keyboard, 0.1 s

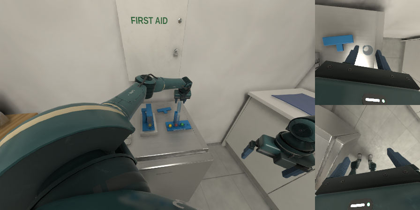R 396 405 191, 5 100 6, 84 -1 -55, 110. L 174 451 677, 2 91 41, 100 0 -4, 50. Base. Head 51 36. Camera 1411, 0 58 81, 100 0 0

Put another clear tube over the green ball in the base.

L> f7 w2
